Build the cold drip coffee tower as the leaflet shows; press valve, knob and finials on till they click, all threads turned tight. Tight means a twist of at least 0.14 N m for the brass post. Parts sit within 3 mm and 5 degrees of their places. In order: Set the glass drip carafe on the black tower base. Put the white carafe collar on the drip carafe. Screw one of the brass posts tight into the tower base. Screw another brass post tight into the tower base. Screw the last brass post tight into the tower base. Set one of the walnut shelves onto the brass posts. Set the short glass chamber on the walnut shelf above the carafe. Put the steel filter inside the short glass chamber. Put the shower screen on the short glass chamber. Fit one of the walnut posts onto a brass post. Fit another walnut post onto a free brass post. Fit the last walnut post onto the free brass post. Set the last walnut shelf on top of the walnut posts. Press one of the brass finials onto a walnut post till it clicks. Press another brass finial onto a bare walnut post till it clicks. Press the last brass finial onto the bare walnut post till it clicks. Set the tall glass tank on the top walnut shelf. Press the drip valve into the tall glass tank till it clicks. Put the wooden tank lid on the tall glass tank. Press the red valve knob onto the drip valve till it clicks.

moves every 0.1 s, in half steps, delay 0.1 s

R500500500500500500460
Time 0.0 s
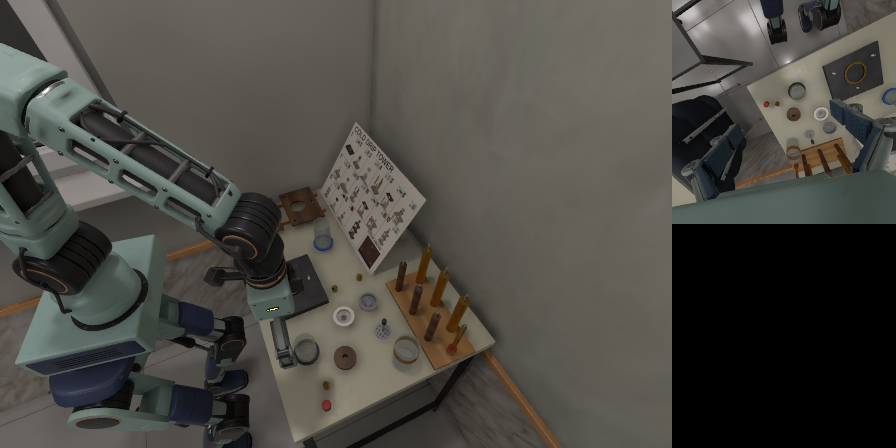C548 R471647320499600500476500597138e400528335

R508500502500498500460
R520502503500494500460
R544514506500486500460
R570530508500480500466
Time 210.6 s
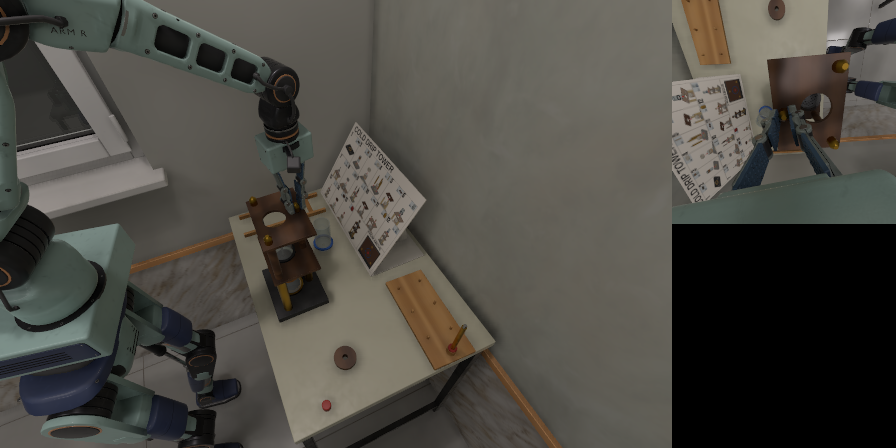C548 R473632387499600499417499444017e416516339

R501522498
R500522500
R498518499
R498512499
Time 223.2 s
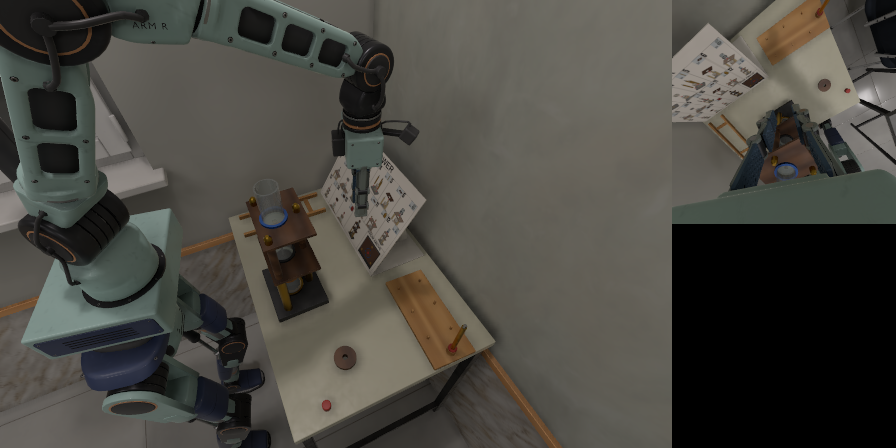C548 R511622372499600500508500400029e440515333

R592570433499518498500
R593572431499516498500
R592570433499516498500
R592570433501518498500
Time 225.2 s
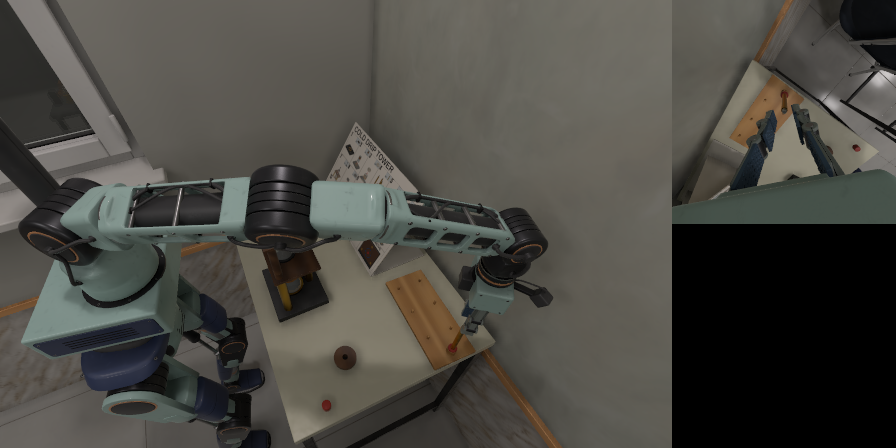C548 R566670332500600500472500404029e482574325

R500516500
R500506500
hold
hold
R500500500500500500471
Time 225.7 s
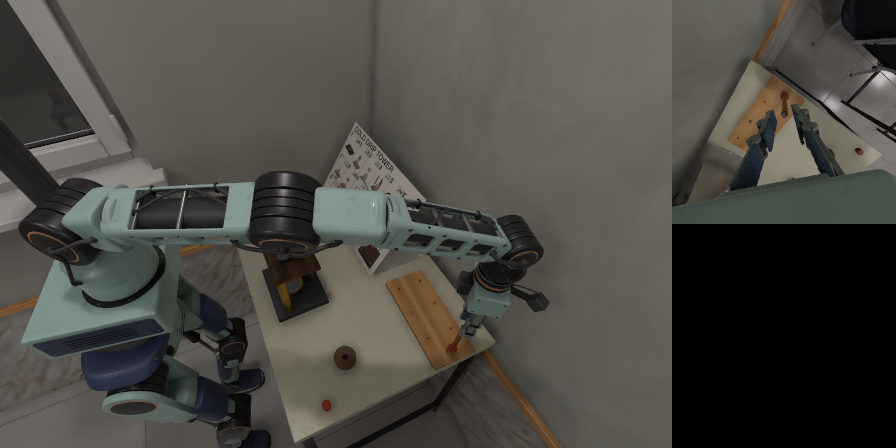C548 R566674332500600500472500404029e483577326

hold
hold
hold
hold
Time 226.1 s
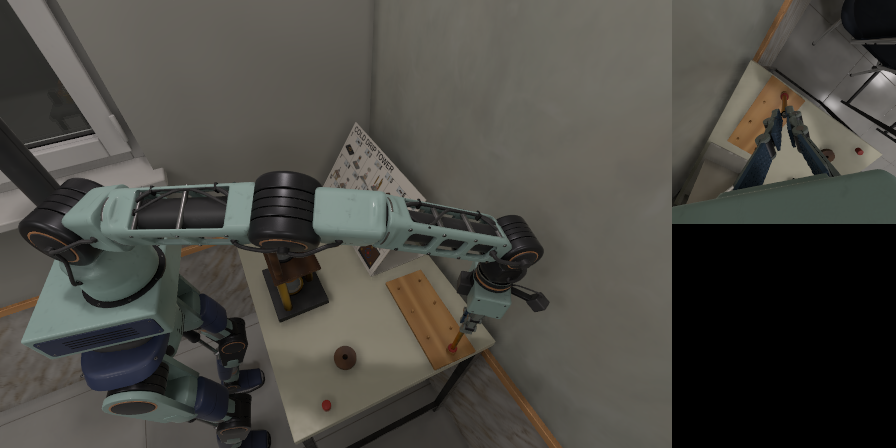C548 R566674332500600500472500404007e483577326

hold
R500496500
R500482500
R500464500
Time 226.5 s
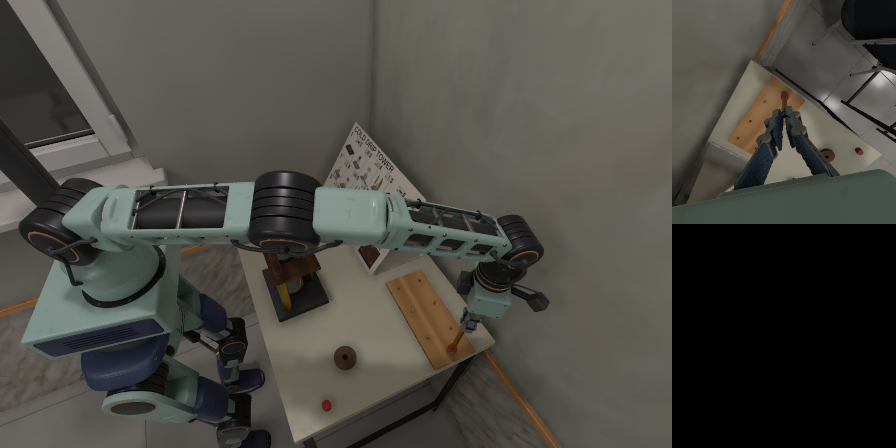C548 R566672332500600500472500404006e483576325

R500456500
R500460500
R500478500
hold
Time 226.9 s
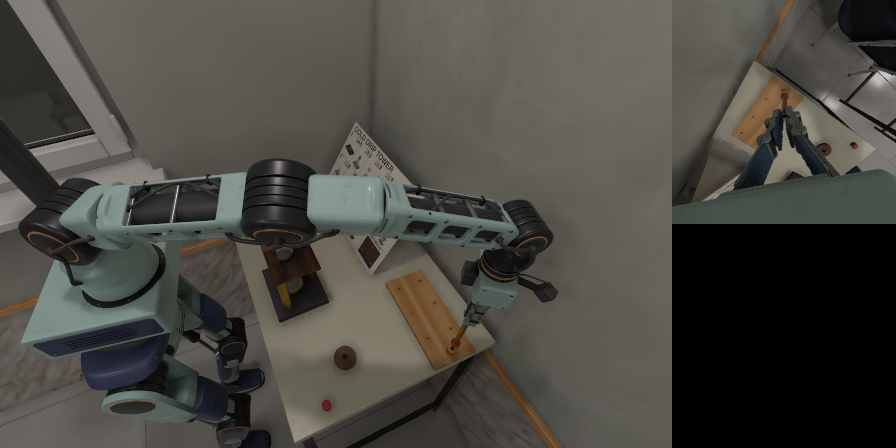C548 R566664332500600500472500404006e482572325

hold
B498500500
B491498500
B477496500
B462494500
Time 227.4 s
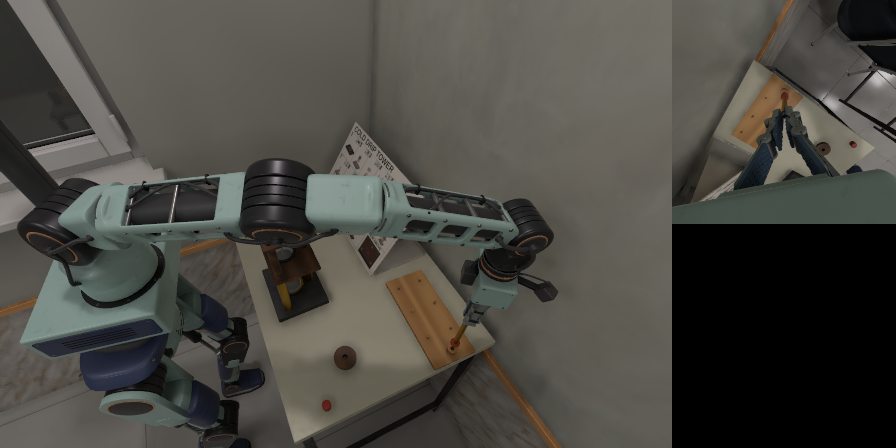C548 R565665331500600500472500404006e480572325

B451493500
R498496499 B447492501
B450492501
B461493500
